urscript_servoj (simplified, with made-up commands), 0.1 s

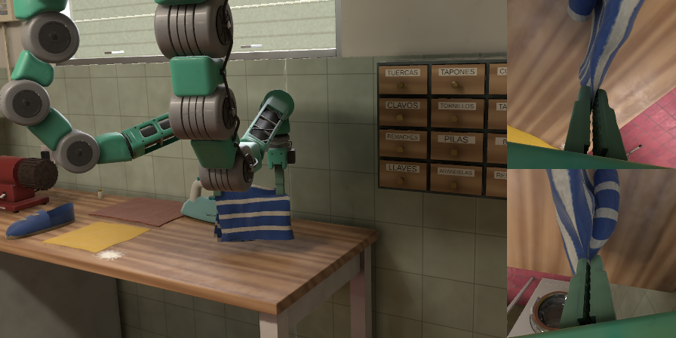R joints -20 5 20 83 126 139 24, 457 -74 162, 0 -1 -100, 85 53 0, 3. L joints -23 -28 54 79 131 134 96, 369 76 162, 0 -1 -100, -85 -53 1, 6. Torso joints 509. Base. Camera -844 -1056 579, 76 62 -20, 63 -78 -5
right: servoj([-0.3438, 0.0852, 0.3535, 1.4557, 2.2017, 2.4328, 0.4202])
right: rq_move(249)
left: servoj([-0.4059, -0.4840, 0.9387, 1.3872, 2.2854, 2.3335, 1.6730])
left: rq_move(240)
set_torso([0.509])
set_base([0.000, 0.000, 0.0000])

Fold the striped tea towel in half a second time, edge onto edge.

right: servoj([-0.3422, 0.2829, 0.2766, 1.2809, 2.2864, 2.3187, 0.5268])
right: rq_move(240)
left: servoj([-0.3210, -0.3153, 0.9052, 1.2345, 2.3013, 2.2972, 1.5753])
left: rq_move(254)
set_base([0.000, 0.000, -0.0002])
